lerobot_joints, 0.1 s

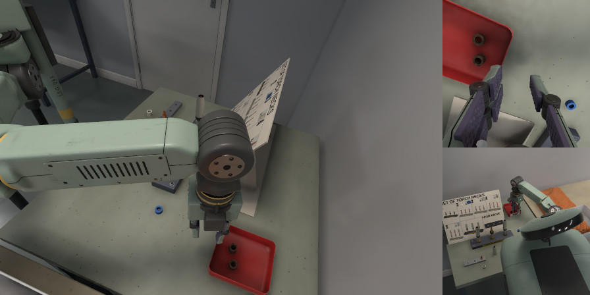R joints 38 105 -86 72 -78 97 -88, 834 -12 89, 2 0 -100, -83 -55 -1, 35. Torso joints 618. Base. Camera 899 -192 526, -26 65 -71, 86 49 14
{"j1.pos": 38.5, "j2.pos": 104.5, "j3.pos": -86.4, "j4.pos": 72.5, "j5.pos": -77.9, "j6.pos": 97.1, "j7.pos": -88.2, "grip.pos": 29, "t1.pos": 617.6, "forward.pos": 0.0, "left.pos": 0.0, "turn_left.pos": 0.0}

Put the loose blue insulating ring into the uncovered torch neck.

{"j1.pos": 45.8, "j2.pos": 104.7, "j3.pos": -82.9, "j4.pos": 86.3, "j5.pos": -75.4, "j6.pos": 97.8, "j7.pos": -93.1, "grip.pos": 29, "t1.pos": 617.6, "forward.pos": -0.1, "left.pos": 0.0, "turn_left.pos": 0.0}
